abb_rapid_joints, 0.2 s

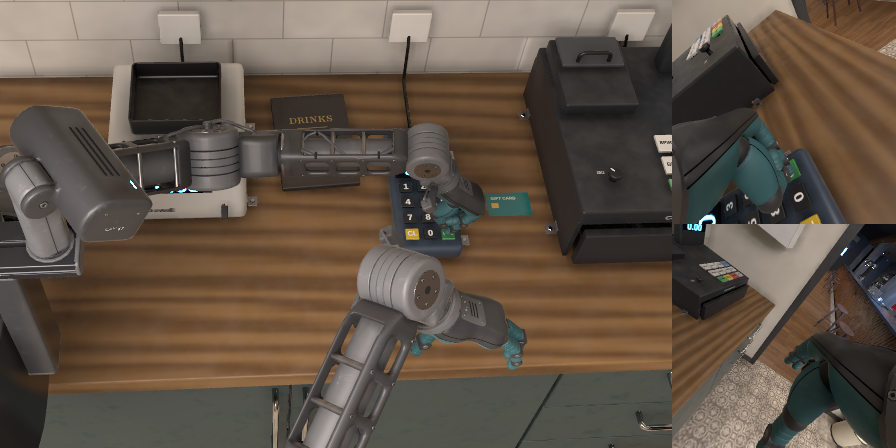R joints 107 19 -77 75 -110 90 -127, 638 -47 1289, 0 0 -100, 100 0 0, 96, tips 15 -12 123, 21 106 124, 4 106 125, -13 107 122. L joints 64 28 -43 47 47 -70 8, 738 351 954, -17 0 -99, -99 -1 17, 0, tips 21 -44 80, 18 -44 123, 6 -43 74, -10 -40 66. Torso joints 378. Base. Camera 364 -568 2354, 10 55 -83, 99 -9 6
T_ROB_R: MoveAbsJ [106.9,19.1,-77.4,74.6,-109.8,90.3,-126.7], vmax, fine, tool0;
T_ROB_R: g_MoveTo 96.0;
T_ROB_R: Set_thumb [14.9,-12.0,123.1];
T_ROB_R: Set_index [21.1,105.6,124.2];
T_ROB_R: Set_middle [3.9,106.3,125.3];
T_ROB_R: Set_ring [-12.6,106.7,121.6];
T_ROB_L: MoveAbsJ [64.0,28.3,-43.2,47.4,46.7,-69.7,7.8], vmax, fine, tool0;
T_ROB_L: g_MoveTo 0.0;
T_ROB_L: Set_thumb [21.3,-43.6,80.4];
T_ROB_L: Set_index [17.8,-44.4,123.3];
T_ROB_L: Set_middle [6.1,-43.5,74.0];
T_ROB_L: Set_ring [-10.0,-39.9,66.5];
Set_torso [378.0];
Set_base [0.0,0.0,0.0];

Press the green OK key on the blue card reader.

T_ROB_R: MoveAbsJ [106.9,19.3,-77.4,74.9,-109.7,90.4,-126.6], vmax, fine, tool0;
T_ROB_L: MoveAbsJ [63.5,28.5,-43.3,47.9,46.6,-69.8,8.1], vmax, fine, tool0;
T_ROB_L: Set_thumb [21.3,-43.9,80.2];
T_ROB_L: Set_index [16.7,-46.9,124.5];
T_ROB_L: Set_middle [6.1,-43.5,73.9];
T_ROB_L: Set_ring [-10.2,-39.7,66.5];
